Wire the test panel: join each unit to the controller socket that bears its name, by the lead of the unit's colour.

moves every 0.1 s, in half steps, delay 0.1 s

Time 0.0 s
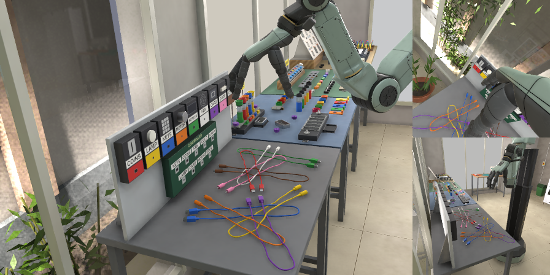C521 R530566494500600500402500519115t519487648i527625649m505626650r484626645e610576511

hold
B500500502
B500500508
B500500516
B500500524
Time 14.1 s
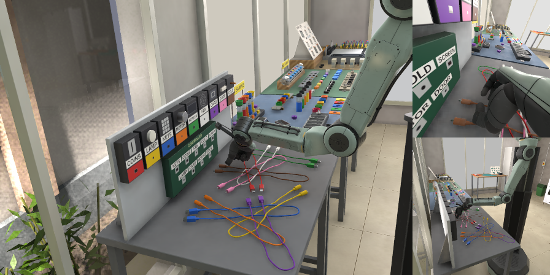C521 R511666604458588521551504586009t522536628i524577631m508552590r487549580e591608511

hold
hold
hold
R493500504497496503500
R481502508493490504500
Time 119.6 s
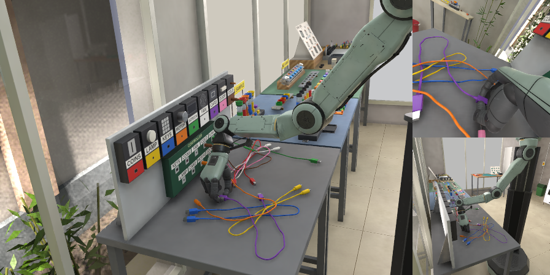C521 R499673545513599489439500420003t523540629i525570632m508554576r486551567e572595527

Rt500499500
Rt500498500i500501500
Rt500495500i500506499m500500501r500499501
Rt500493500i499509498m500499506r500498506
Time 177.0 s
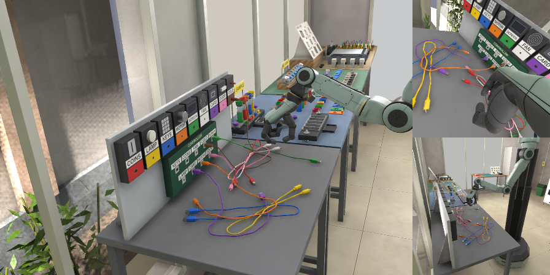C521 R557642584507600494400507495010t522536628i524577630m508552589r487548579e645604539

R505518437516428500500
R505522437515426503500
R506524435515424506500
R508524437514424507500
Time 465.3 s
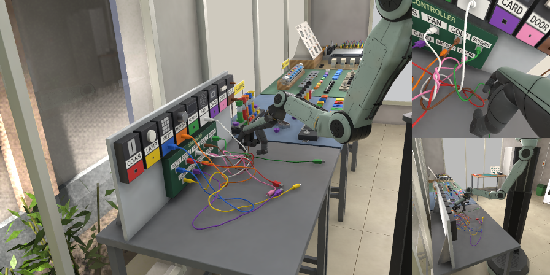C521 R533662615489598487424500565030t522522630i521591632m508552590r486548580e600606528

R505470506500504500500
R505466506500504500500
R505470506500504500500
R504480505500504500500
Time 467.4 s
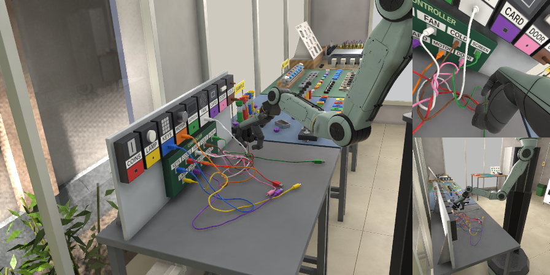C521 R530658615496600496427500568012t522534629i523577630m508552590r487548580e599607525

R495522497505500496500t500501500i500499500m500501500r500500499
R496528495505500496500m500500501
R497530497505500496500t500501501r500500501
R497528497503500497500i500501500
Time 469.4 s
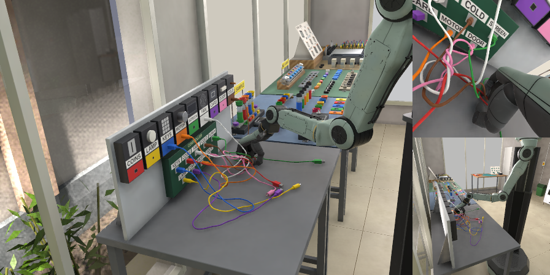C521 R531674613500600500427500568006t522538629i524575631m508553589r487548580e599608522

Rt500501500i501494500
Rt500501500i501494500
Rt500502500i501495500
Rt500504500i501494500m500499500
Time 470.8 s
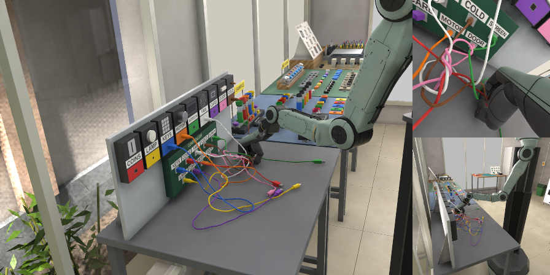C521 R531674613500600500427500568000t523546629i526562631m508552586r487548576e599608522

Rm500500496r500500497
R501498502m500500496r500500497
R504496502m500500496r500501497
R505490503498500501500m500500496r500501497
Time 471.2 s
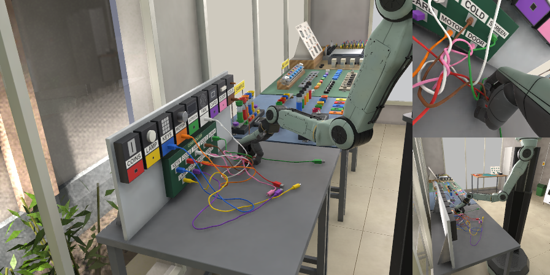C521 R531673613500600500427500568000t523546629i527562631m508552581r487549572e599608522

R508486506497500503500r500501497
R510482510497500503500m500501498
R513482510497500503500m500501498r500501498
R516482510495500504500m500502498r500502499
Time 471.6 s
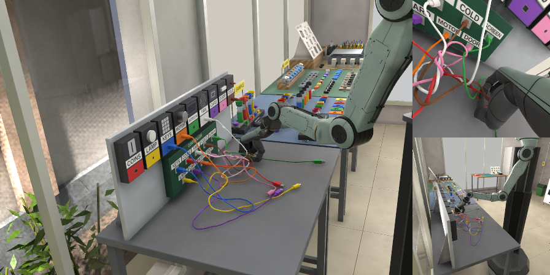C521 R533671615499600499427500569000t523546629i527562631m508553577r487550569e599608523

R519484510495500504500
R517486512497500503500
R514492507497500503500r499500499
R508496504
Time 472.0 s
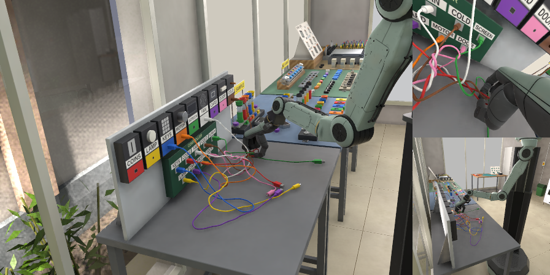C521 R536667617496600496427500569000t523546629i527562631m508554575r487552568e601608525

hold
hold
R508496506
R516494513
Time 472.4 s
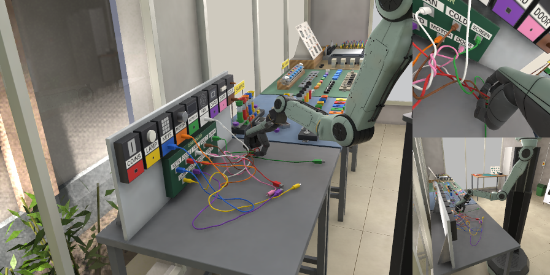C521 R537667617496600495427500568000t523546629i527562631m508554575r486551567e601608525

R519494513
R517494512
R510496510
hold
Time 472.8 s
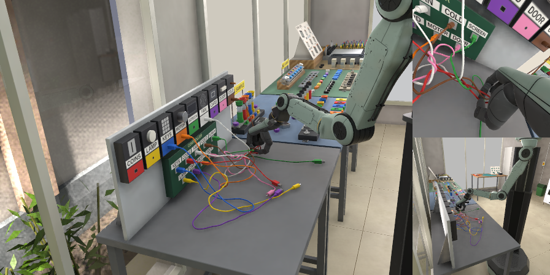C521 R541665620496600495427500568000t523546629i527562631m508554575r486551567e602607526

hold
hold
R508496504
R516494510
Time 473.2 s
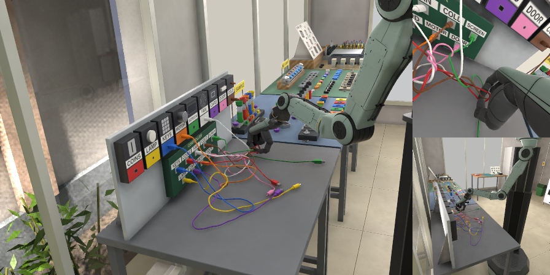C521 R541665621496600495427500568000t523546629i527562631m508554575r486551567e602607527

R519494513
R517494512
R512498508
hold
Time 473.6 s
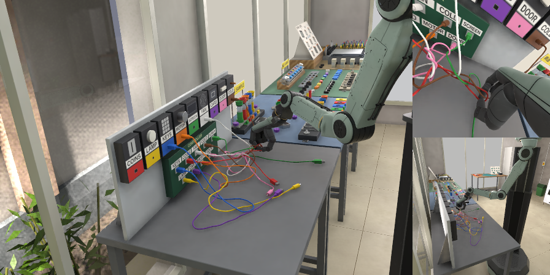C521 R545664623496600495427500569000t523546629i527562631m508554575r486551567e603607528

R500500500
hold
hold
R508498506
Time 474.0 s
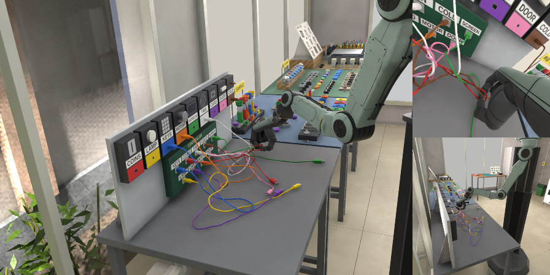C521 R545664623496600495427500569000t523546629i527562631m508554575r486551567e603607528

R516494513
R520494515
R519494513
R512496508
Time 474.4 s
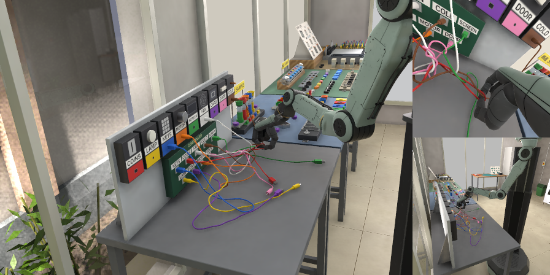C521 R548663625496600495427500568000t523546629i527562631m508554575r486551567e604606530

hold
hold
hold
hold
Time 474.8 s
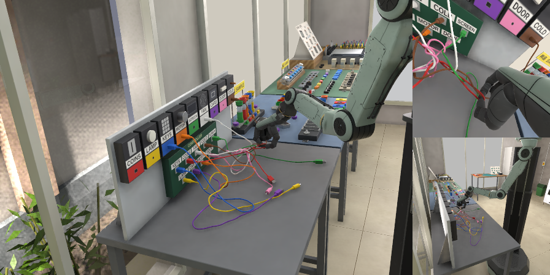C521 R549663626496600495427500568000t523546629i527562631m508554575r486551567e604606530

hold
hold
R501500502
R499504498
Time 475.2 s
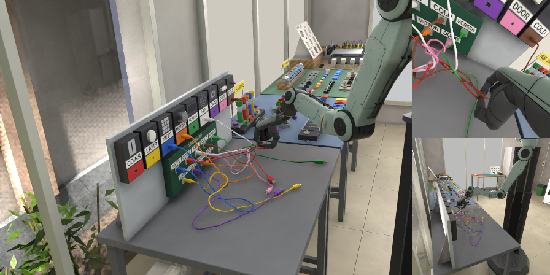C521 R549663626496600495427500569000t523546629i527562631m508554575r486551567e604606530

R495510497502500499500
R486518493503500497500
R480522488505500496500
R477526485505500496500
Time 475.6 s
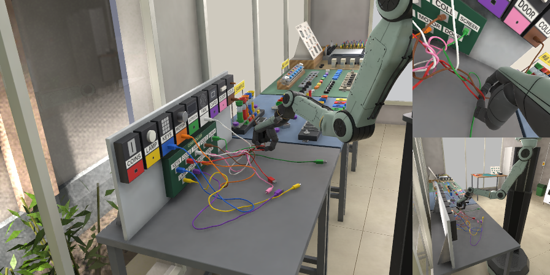C521 R546666625498600497427500569000t523546629i527562631m508554575r486551567e603607528

R477526485505500496500
R483520488503500497500
R489512493
R496504498503500500500
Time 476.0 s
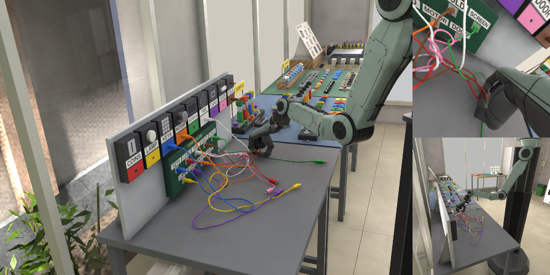C521 R542671622500600500427500569000t523546629i527562631m508554575r486551567e601607526

hold
hold
hold
Rt499504497i499498497m500499503r501499503
Rt499495499i498508499m500499507r501499506
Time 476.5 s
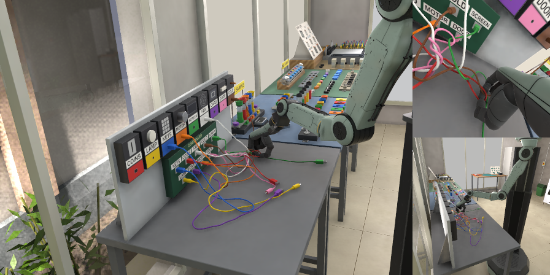C521 R542671622500600501427500569000t523546629i527562631m508554575r486551567e602607526

Rt499489500i497515499m500498510r501496509
Rt500488501i498515500m500500506r500497508
Rt500493500i499508500m500500503r500499506
Rt500498500m500500505
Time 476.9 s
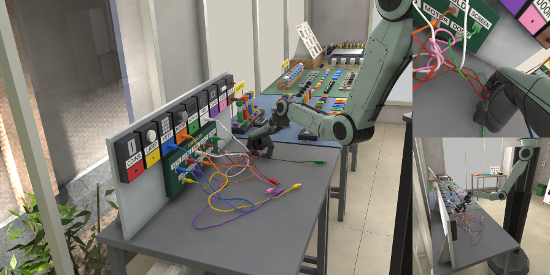C521 R542671622500600501427500569009t522536629i524576630m508553585r487547576e602607526

Rr500501502
hold
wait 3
R499500498
R496500495
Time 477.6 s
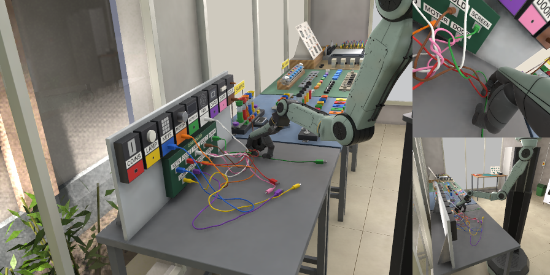C521 R542671622500600501427500569012t522535629i524578630m508552590r487549580e602607526

R492502494
R484502487
R479502481
R476502481
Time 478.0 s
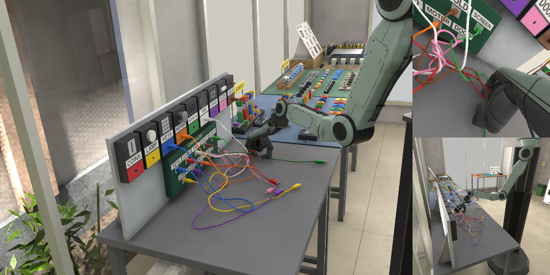C521 R540671620500600500427500568012t522535629i523578630m508552590r487549580e601608524

R476502481
R476502481
R476502481
R483502486
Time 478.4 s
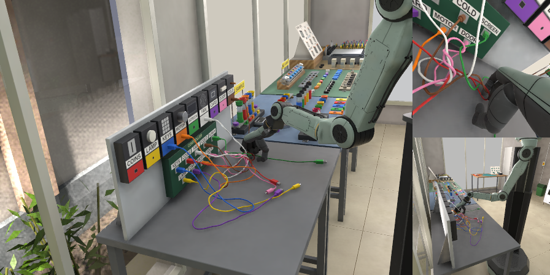C521 R535672616500600501427500569012t522535629i523578630m508552590r487549580e600608523

R490502490
hold
hold
hold
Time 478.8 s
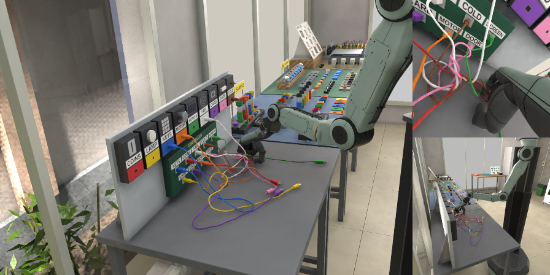C521 R532672614500600501427500569012t522535629i523578630m508552590r487549580e599609522

R500498500t500496500i499504500
R500496500501500502500t500493500i499507500
R500494500504500505500t500490502i499510500
R500494500505500506500t499489504i498510504
R500494500505500506500t497489509i497510509
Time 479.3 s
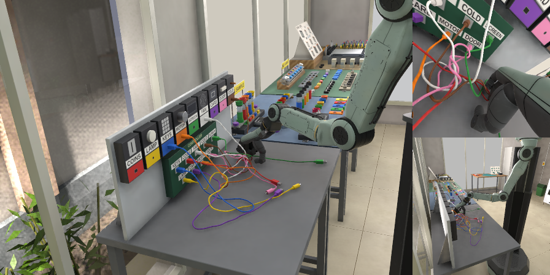C521 R532671614498600502427497568025t522526630i522587630m508553590r487549580e600609520

R498492501508500506500t497490513i498508513
R498492501508500506500t498492514i499506514
R498492501506500508500t501492509i500509509
R502498499505500506500t501492505i500507504
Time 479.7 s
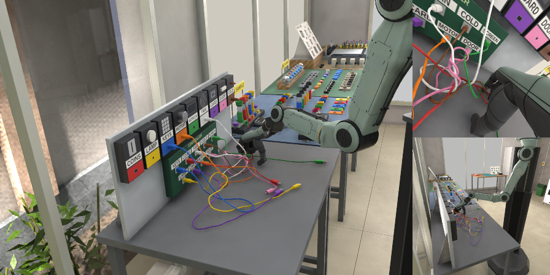C521 R531668615493599508428489568042t520515645i519600648m508553590r487549580e602610518

R502502499505500506500t502491502
R502500499506500508500t501490501
R502496499508500509500t503490499
R502492499508500509500
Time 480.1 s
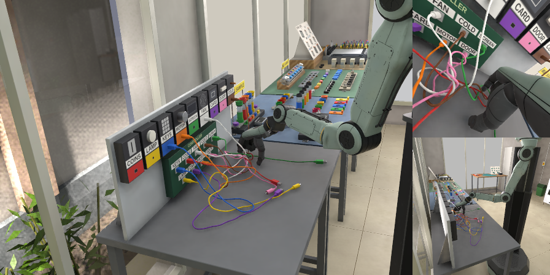C521 R531667615488599512428484568049t521510649i519605649m508553590r487549580e603611516

R500488500508500509500t499496499
R498482501509500508500t497501500
R498482501509500508500t497503501
R501478502506500508500
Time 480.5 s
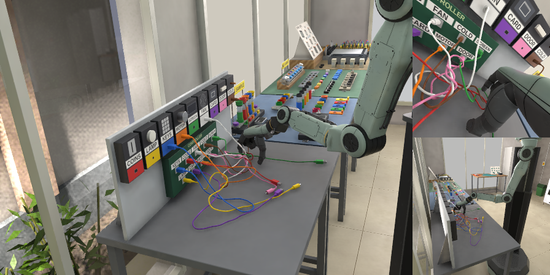C521 R531663616482597518430474566056t520504648i519605649m508553590r487549580e606612512

R506472501502500506500
R509464498
R510458497498498501500
R513456497496498501500
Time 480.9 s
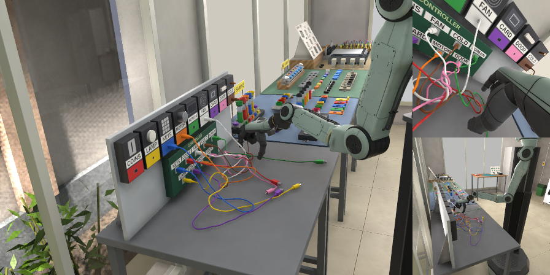C521 R532656616478595520430470565053t520506649i519605649m508553590r487549580e607612511

R513458497494500499500
R509468498
R506480498497498500500
hold
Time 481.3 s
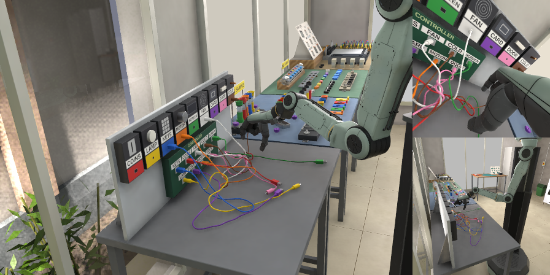C521 R534649615478596518430472566053t520506649i519605649m508553590r487549580e607612511

R500498500
R500500500
hold
R500498497500502500500t500501500i500497501
R505492488493504501500t500504500i500493495
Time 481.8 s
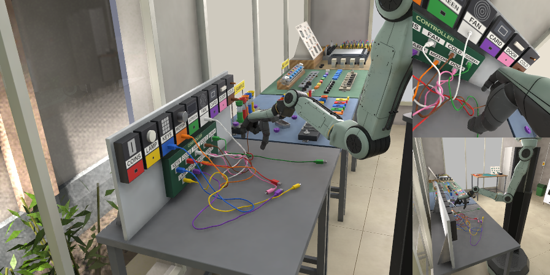C521 R534648615478596516430473566053t520506649i519605649m508553590r487549580e607612512

R508482472483508501500t500507496i501490489
R516466450471516503500t501510489i502491484
R521456431461524506500t502510483i502492486
R518454421458532509500t502508484i502491492
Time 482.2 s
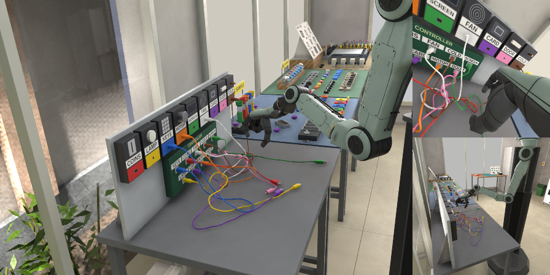C521 R537642606477597503437483576036t521517641i521592635m508553590r487549580e609613508

R508458416459536513500t501508491i501491498
R490472422470540517500t500509497i500495500
R475486432481544518500t500508500
R468492439488544517500t500499500i500498499m500500499r500500499
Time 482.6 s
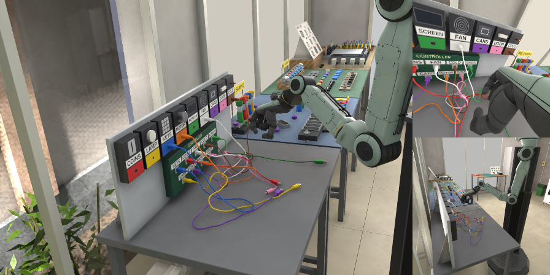C521 R537634588464592487463498593021t522528629i523583631m508553590r487549580e613615497

R468496446493540516500t500494500i500498500m499500500r499500500
R469498450497538515500t500498499i500498500m499500500r500499500
R468498451499536514500t500504499m500500501r500500501
R462500456500536516500t500505500
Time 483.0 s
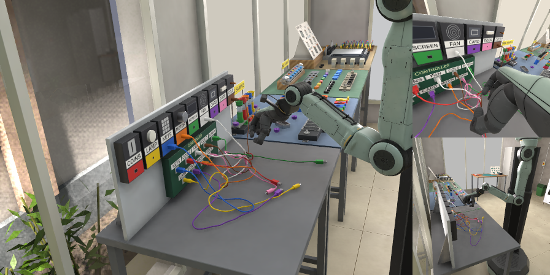C521 R529633576450587497494500600021t522526629i523581631m507552589r486548580e619615488

R455502464500536516500t500504500
R447502471499534514500t500501500i500498500m500500499r500500499
R437502487502530512500i500499500m500500499
R429508502502524509500t500501500
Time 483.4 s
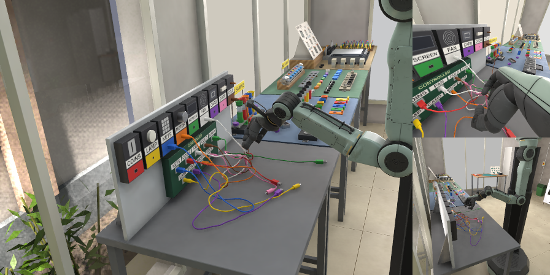C521 R518633570442581512521500598016t522531629i523580631m508552589r486548580e617615490

R424508511501520507500t500503499i500497499r500500499
R426508514499518506500t500502500i500501500m500500501r500500501
R432508509501516504500i500501500r500500501
R439508501503514503500
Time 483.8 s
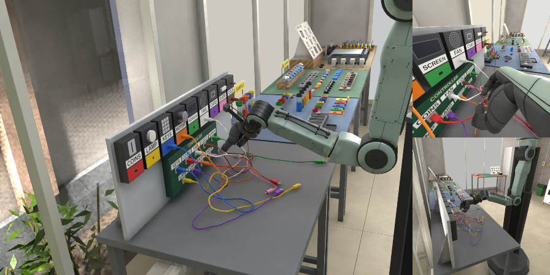C521 R503635572441578522534500594014t522533628i523579630m508552589r486548579e606614495

R447506492501510502500
R455506486500506500500
R459508485500504500500
R460510483498504501500
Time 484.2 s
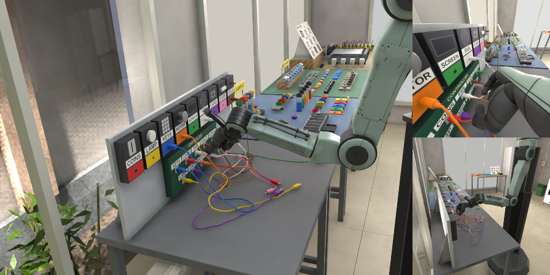C521 R490637570442577528543499590014t522533629i523580630m508552590r486548580e592612499

R462510482498504501500
R463508484500504500500
R471506487
R481502492500502500500
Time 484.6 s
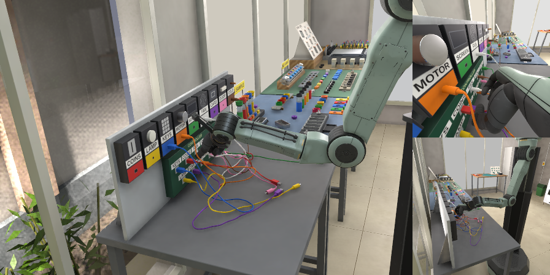C521 R482638567443577529546500589014t522533629i523580630m508552590r486548580e585610499

R492502496
hold
Rt500499500
hold
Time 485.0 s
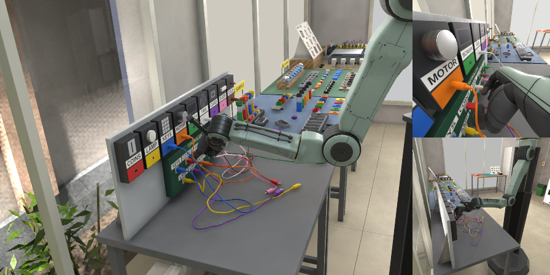C521 R480639566443577530546500589015t522532628i523580630m508552590r486548580e584609499

hold
R496502501
R491504502
R485508504
R480512504
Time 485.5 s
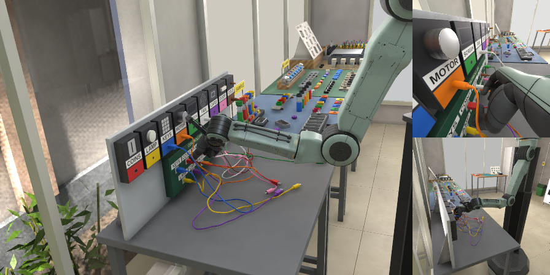C521 R478640567443577530546500589015t522532628i523580630m508552590r486548580e582609499

R477514503500498500500
R480516504
R485518504
R490518503t501500501
